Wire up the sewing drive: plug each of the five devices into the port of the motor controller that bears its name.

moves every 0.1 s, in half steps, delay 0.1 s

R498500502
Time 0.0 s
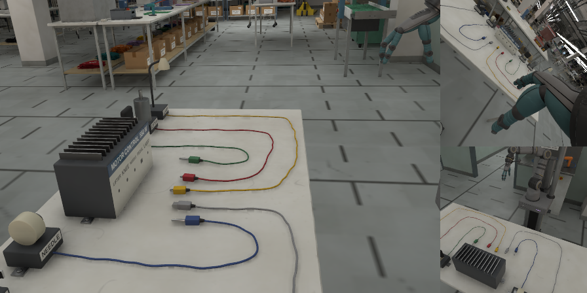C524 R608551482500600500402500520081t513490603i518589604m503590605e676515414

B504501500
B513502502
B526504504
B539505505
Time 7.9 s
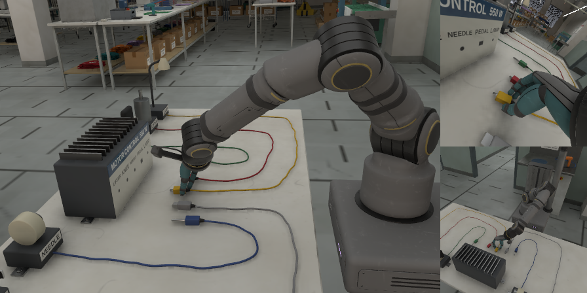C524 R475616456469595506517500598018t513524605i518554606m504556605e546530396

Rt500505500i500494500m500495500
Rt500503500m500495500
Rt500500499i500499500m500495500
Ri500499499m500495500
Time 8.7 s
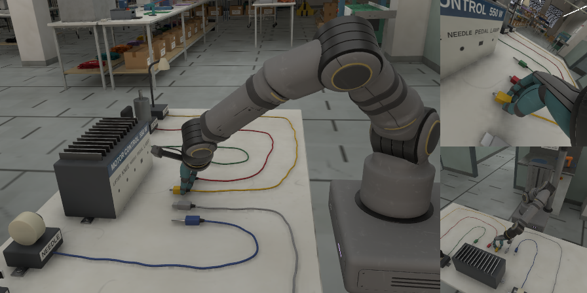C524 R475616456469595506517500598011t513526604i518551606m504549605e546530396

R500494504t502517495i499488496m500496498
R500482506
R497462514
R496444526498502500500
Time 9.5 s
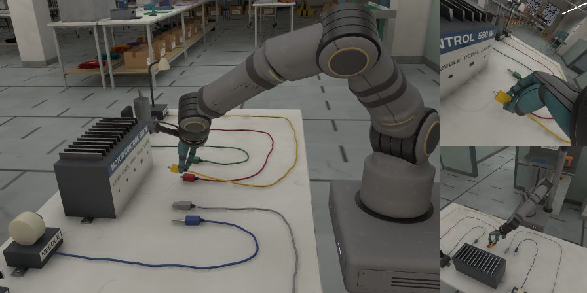C524 R474605466469595507521500598009t512527604i518551606m503547604e547526401

R470496610500514500500e439542543
R458504589500510500500e436556531
R454508557500508500500e445558520
R454508533e459550515
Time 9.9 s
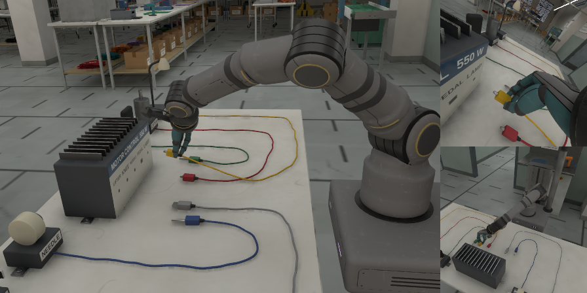C524 R468604483470595509529500596009t512527604i518551606m503547604e537532409

R467506516e475534510
hold
hold
hold
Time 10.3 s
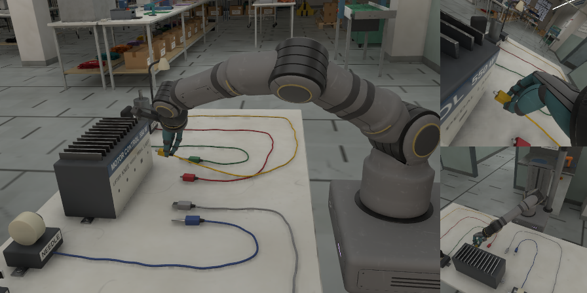C524 R463605486470595509530500595009t512527604i518551606m503547604e532538411

hold
R496498502499498490500
R494496502496498476500e481528511
R490496503496496468500
R488496501496496466500e472546522
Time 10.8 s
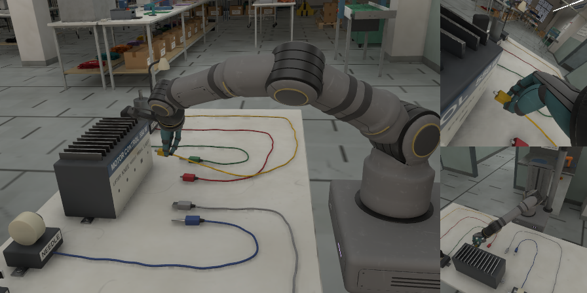C524 R463605486478597508529499596009t512527604i518551606m503547604e530540412

R488496501496496476500e477538520
R486498501e483528517
R484498503498500496500
R482500503
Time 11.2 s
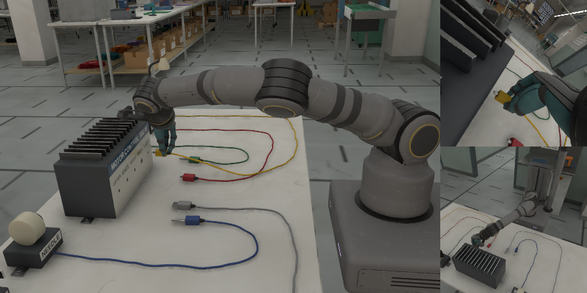C524 R460604486491599506527497596009t512527604i518551606m503547604e526547416

R482500503
R484500503
R488498503
R490500503
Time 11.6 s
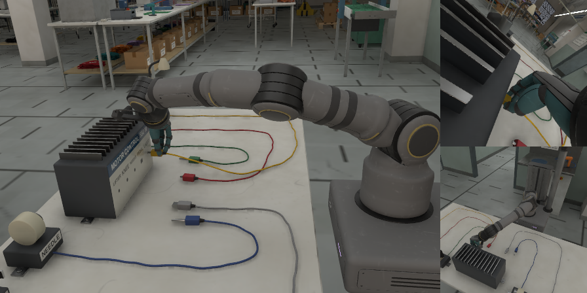C524 R458604487491599506528497596009t512527604i518551606m503547604e525550419

R490498503
R488498501
hold
hold
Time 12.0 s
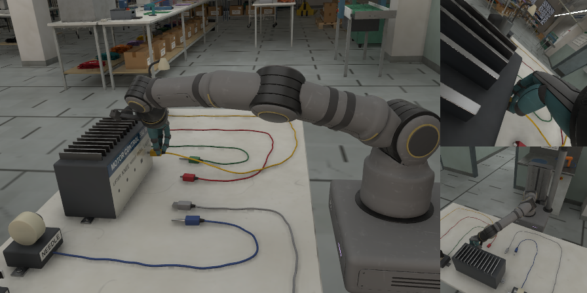C524 R457604487491599506528497596009t510528604i518551606m503548604e524551420

hold
R496502498501500508500
R498500498503500518500
R498500498504498524500
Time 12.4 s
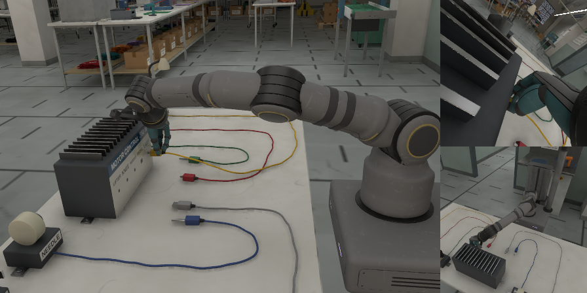C524 R457604487488599506528498596009t510528604i518551606m503548604e525549418

R498498498504498526500t506515495i499487495m500496498
R498500498504498526500
R498500498504500524500
R498498498503500518500
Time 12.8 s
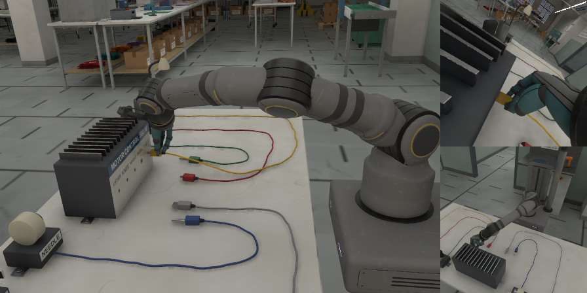C524 R457604487474596508528500596009t510527604i518551606m503547603e527546413

R496498500
hold
hold
hold
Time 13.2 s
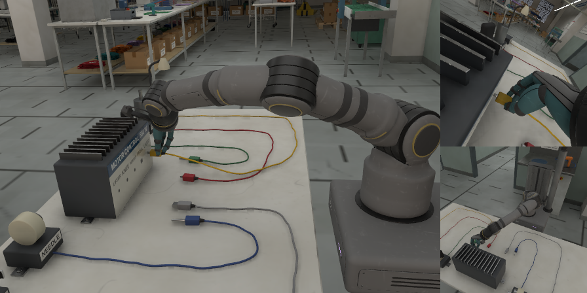C524 R457604487470595509528500596009t510527604i518551606m503547603e528545411

R508498497t506516495m501497500
R520498497
R522498496
hold
hold
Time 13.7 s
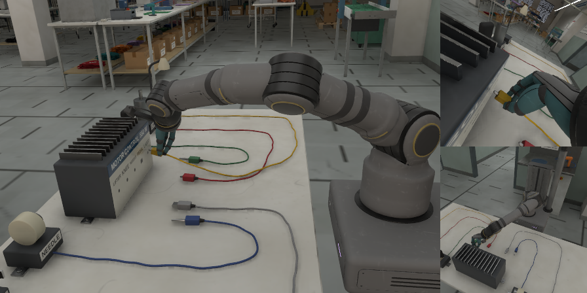C524 R460604486469595509528500596009t513527605i518551606m504546604e530543409

hold
hold
R498498502497498488500
R496498504496494474500
R496498504493492464500
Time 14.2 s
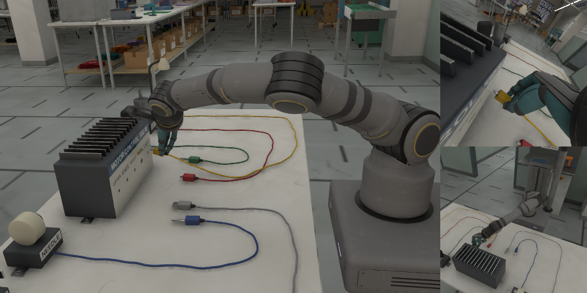C524 R460604486471595509528500596009t513527605i518551606m504546604e529543409

R494500504493492464500
R492500503494494474500
R490500503
R490500503
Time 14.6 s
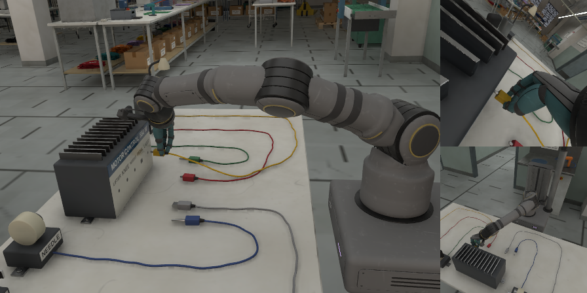C524 R459604486491599504523498597009t513527605i518551606m504546604e526547417

R490498503
R490498503t502517494m500499499
R490498503
R490500503
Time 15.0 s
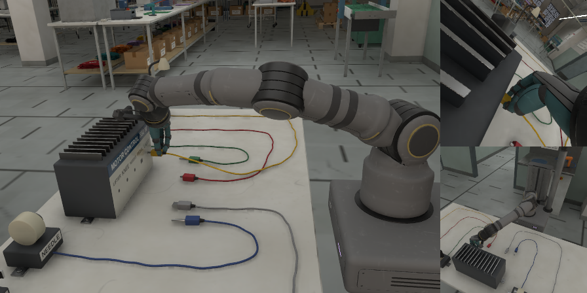C524 R458604487492600504523498597009t512527605i518551606m504547604e525549419

R490500501
R492500501
hold
hold
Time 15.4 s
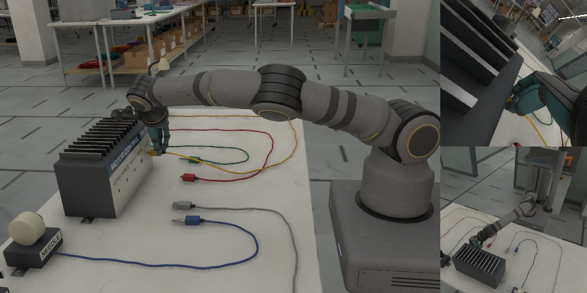C524 R457604487492600504523498597009t510528604i518551606m504548604e524550420

Rt506515495m500496499
hold
hold
R496500498501500510500
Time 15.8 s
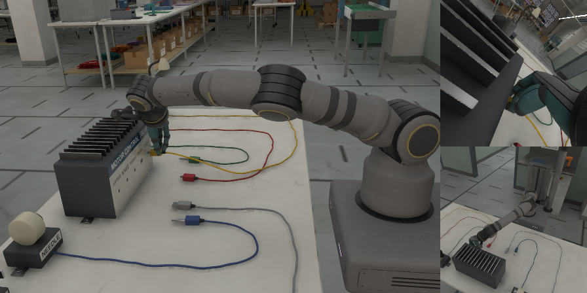C524 R457604487492600504523498597009t510528604i518551606m503547604e524550420

R498500498503500518500e513476479
R498500498504500526500
R498500498504500528500
R498500498504500528500
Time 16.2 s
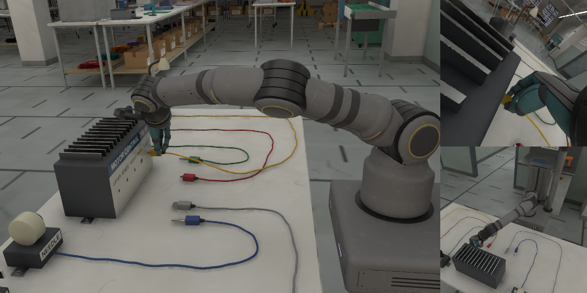C524 R457604487484599505523499597009t511528604i518551606m503547604e526547417

R498498498504500526500
R496498498503500518500
hold
hold
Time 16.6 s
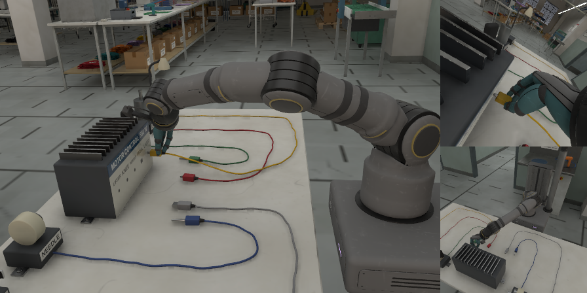C524 R457604487470595507524500597009t511527604i518551606m503547604e529543412

R494498500t503516495
hold
hold
R508498497
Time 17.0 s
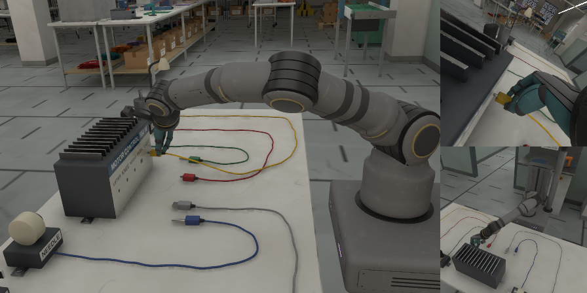C524 R457604487470595507524500597009t510527604i518551606m503547604e529543412

R522498494
R524498496
Rt503514495i499489496m500498499
hold
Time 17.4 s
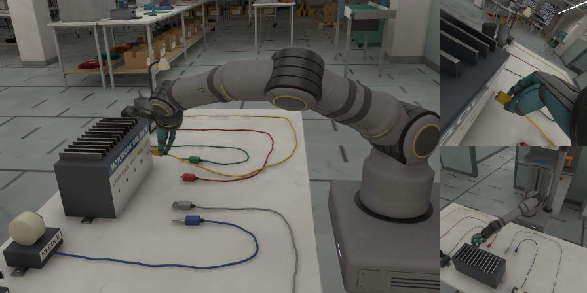C524 R460604486469595507523500597009t511527604i518551606m503547604e531541410

hold
R500498500t503514496
hold
hold
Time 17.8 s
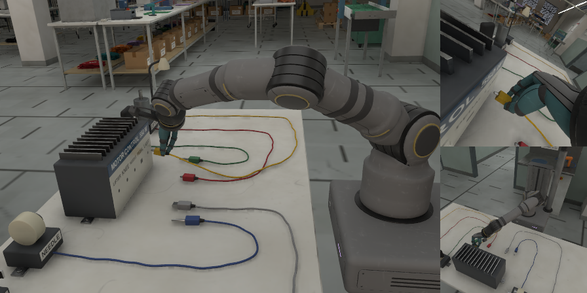C524 R460604486469595508524500597009t511527604i517551606m503547604e531541409

hold
R500498500
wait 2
R498498500499500492500
R496498502497502482500
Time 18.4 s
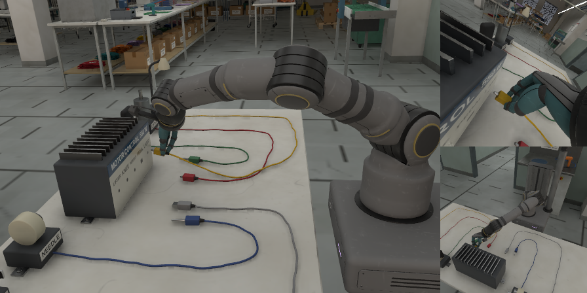C524 R460604486469595507524500597009t511527605i517551606m503547604e531541409

R492500503496504474500
R492500503496504472500
R490500503497504480500
R490500503
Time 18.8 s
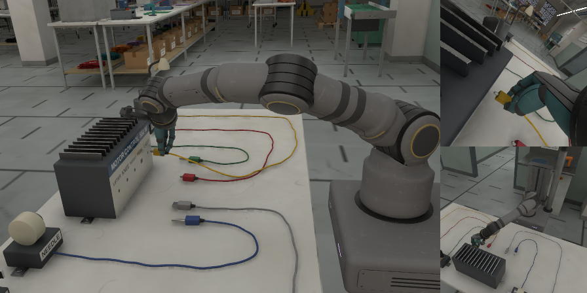C524 R459604486485599506526498597009t511527605i517551606m503547604e527546414

R490500503
R490498503
R490498503
R490500503
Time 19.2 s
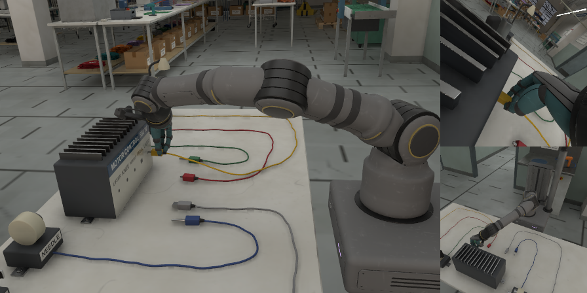C524 R458604487486599506526498597009t511527605i517551606m503547604e526547416

R490500503
R490498501
Rt504516495i500487496m501496499
R490500499
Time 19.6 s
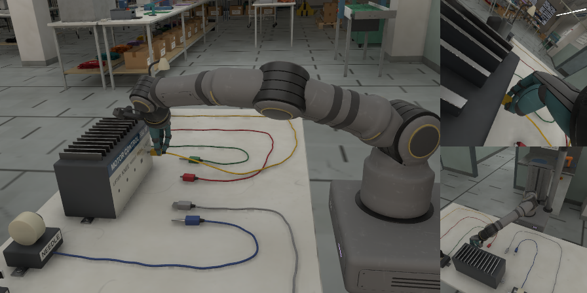C524 R457604487486599506526498596009t509528604i517551606m503548604e525548417

hold
Rt505515495i499487495m500495498
hold
hold
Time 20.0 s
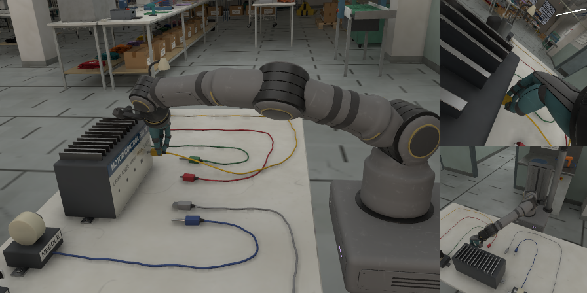C524 R457604487486599506527498596009t509528604i518551606m503548605e525549418

R510498495
R526498494
R528498494
R520500499t504513496i499488496m500497498
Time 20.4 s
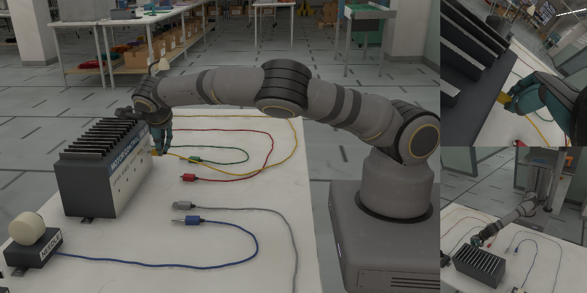C524 R459604486486599506526498597009t511528604i518551606m503547604e526547416

Rt504511497i499490497m500498499
hold
hold
hold
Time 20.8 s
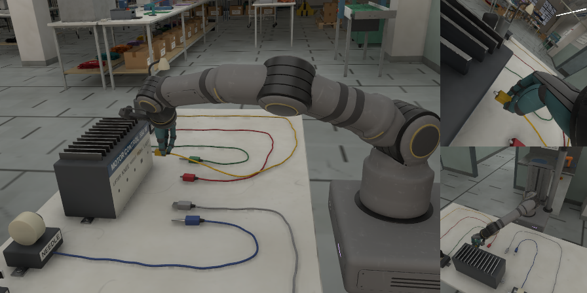C524 R461604486486599506526498597009t512527605i518551606m503547604e527545414

hold
R496500502500500494500
R492502503499502488500
R488502503
R488500505500502494500
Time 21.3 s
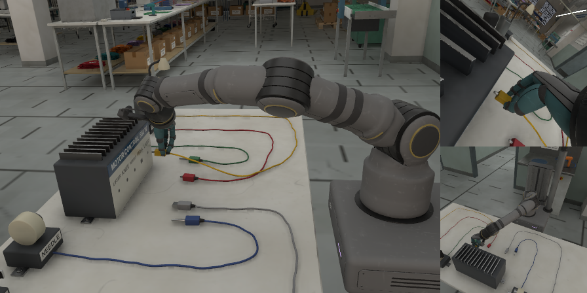C524 R460604486489599506526498596009t512527605i518551606m503547604e526547415

R490500503
R490500503
R492500503
R492498503t502511496
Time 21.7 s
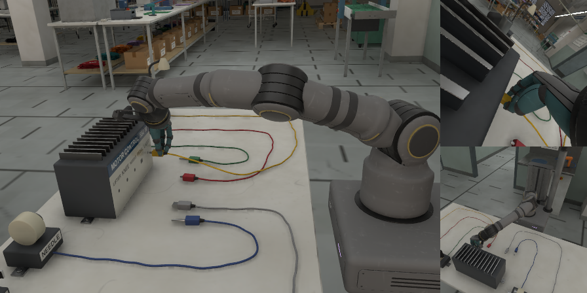C524 R458604486491599506527497596009t512527605i518551606m503547604e525549418

R494498502
R492498503
R492500503
R492500501
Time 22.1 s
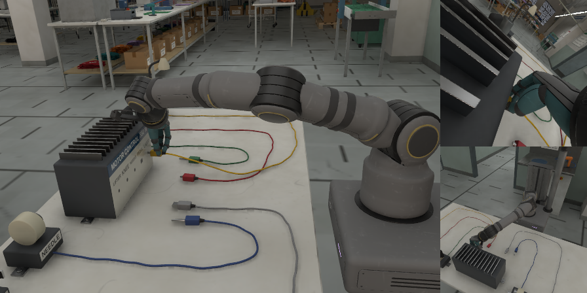C524 R457604487492599506527497596009t511527604i518551606m503547604e524551419

R494500500t503513496i500489496m500498499
Rt503514496i499488496m500497499
Rt504516495i499487495
hold
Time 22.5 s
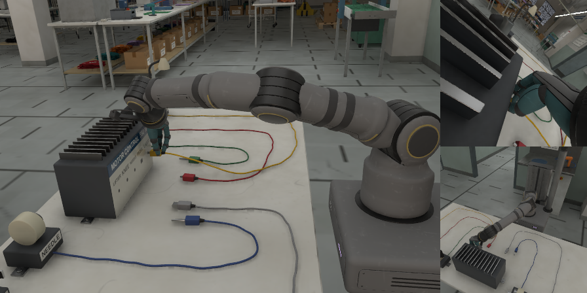C524 R457604487492599506527497596009t510528604i517551606m503547604e524551420

Rm501496498
hold
R496500500500500506500
R498500500501500514500
R498500498503500520500
R498500498504498524500e516470471
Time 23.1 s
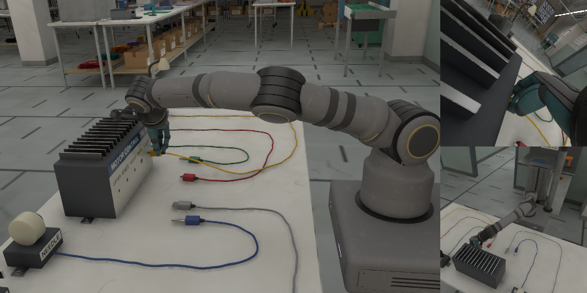C524 R457604487487599506528498596009t510528604i518551606m504547604e525549417

R498500498504498526500
R498500498504500526500
R496500496504500522500
hold
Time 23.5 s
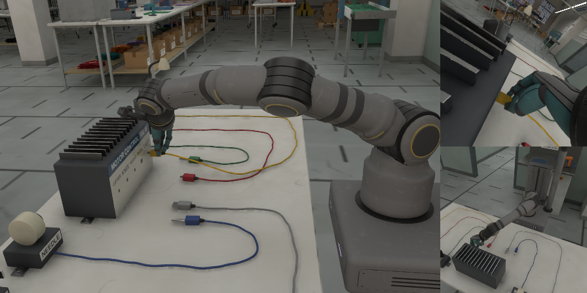C524 R457605487475597508528499596009t510528604i518551606m503547604e527546414

R494498498
hold
hold
R490496499t504518494i499485494
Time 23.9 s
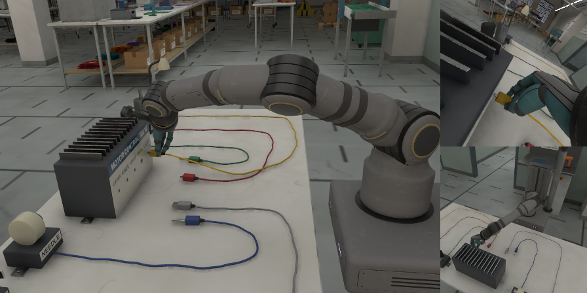C524 R457605487471595509528500596009t510527604i518551606m503547604e528545412

R488496497t505522492i499482493m500494498
R486496497t505523491
R484496495i499482492
R484496497i499481492
R484496497
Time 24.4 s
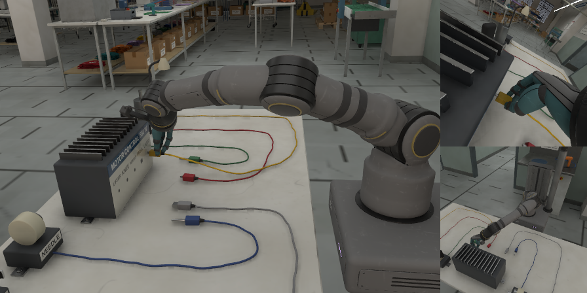C524 R456604487471595509528500596009t510528604i516551606m502547604e528545412

R484496497
hold
hold
R480496497
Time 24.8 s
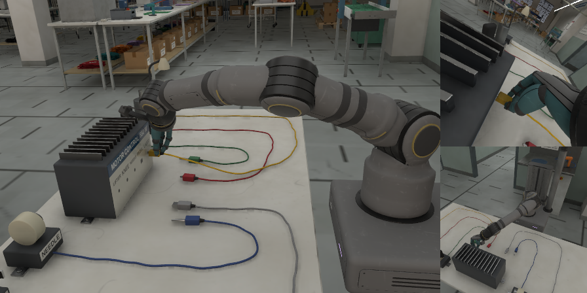C524 R456604486471595509528500596009t510528604i515551606m502547603e528545412

R474496498
R474496498
R478496500
R490498499
